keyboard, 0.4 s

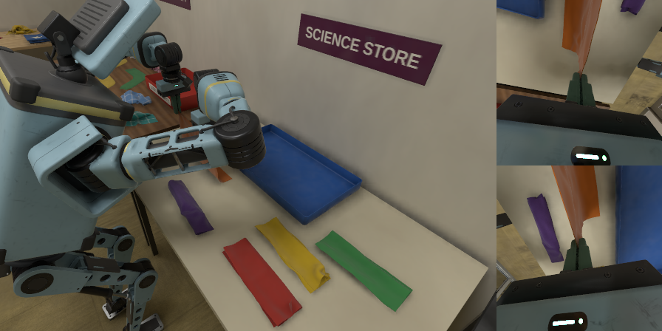R -110 517 785, 0 100 0, 79 0 62, 2. L -263 499 978, 1 100 0, -79 1 -61, 2. Base. Camera 714, 1 62 79, 100 -2 0

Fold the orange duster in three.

R> a9 f9 s6 L> a9 f9 s7
